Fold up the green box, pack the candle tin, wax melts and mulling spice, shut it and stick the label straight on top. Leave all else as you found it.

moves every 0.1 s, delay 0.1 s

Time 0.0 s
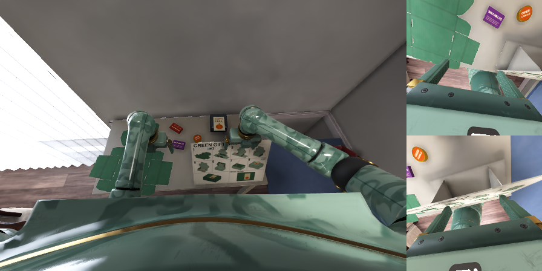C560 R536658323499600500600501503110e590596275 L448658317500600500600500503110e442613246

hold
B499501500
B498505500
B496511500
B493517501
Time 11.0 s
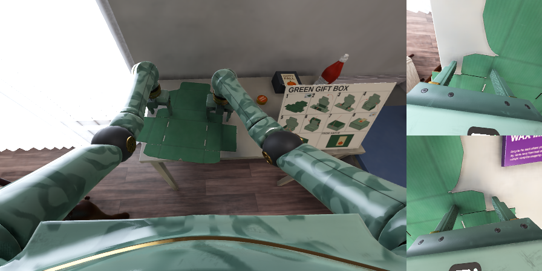C560 R512647355497600501599504489078e546588290 L449648361504600499599496489078e443585290

L501507501
hold
hold
R496507500 L502505500
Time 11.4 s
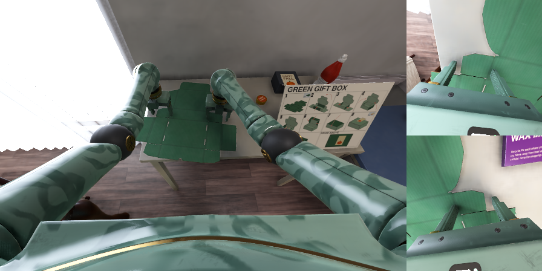C560 R511647356497600501599503489078e545587291 L449648362503600500599497488078e443584292

R494503499 L502503499
R491502499 L505502498
R489502499 L508502498
R490502500 L510502498
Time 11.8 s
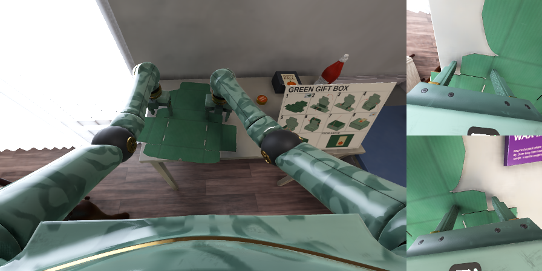C560 R510647355496600501599504489078e545588290 L450648361503600500599497489078e444585290

R491502500500500500500 L510501498500500500500
R494500500499500496500 L507500499500500504500
R494497500500500492500 L507497499502500507500
R492491500506500494500 L509491499507500503500
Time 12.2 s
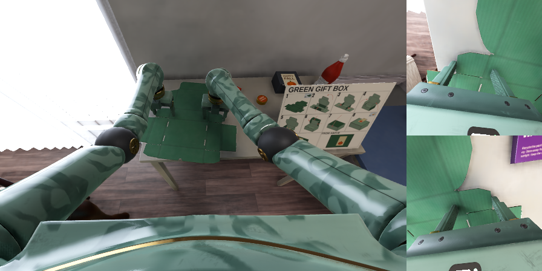C560 R508647355500600500599500489078e542586291 L452648361499600500599501489078e446585290

R490484501512500500500 L511484499511500497500
R487479500514500507500 L513480497512501490500
R485479500513500512496 L515480497510501485496
R485484500509500516500 L515486497505500482500
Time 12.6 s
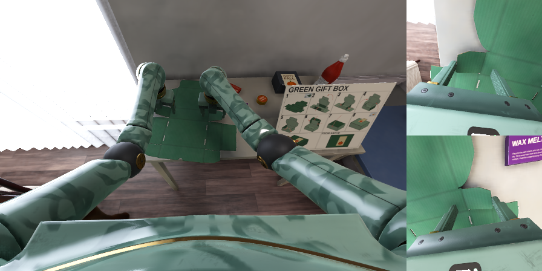C560 R506640356503599514599498488080e543591287 L453641361500599514599502489079e448593282

R486488500505500519479e517513489 L514490498500500480479
R489494500502500520500 L512496498497500480500
R489505500500499519472 L511506499496501482472
R493510499498499514500 L506512499494501486500
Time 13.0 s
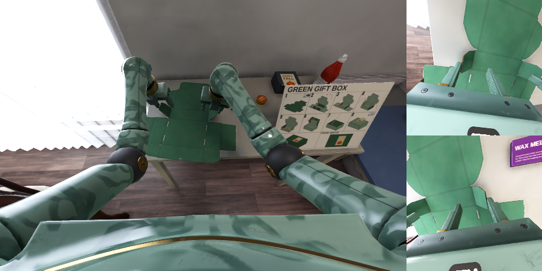C560 R504632357483596523597520489058e550596284 L456633361522596519597480489057e449594281

R495518499495498510500 L502519499493501491470
R490519500491498507500 L497522500495501495500
R482518501489497506500 L493522500
R473518502490496510500 L494523500
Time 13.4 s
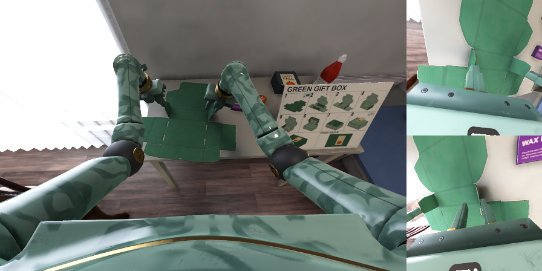C560 R503630358470594518594532490030e551595286 L455632362534593514594468489000e447591286

R472523502492497513500
R476532501495498513500
R483537501498499510500 L508518498498500499512
R484520504501500508500
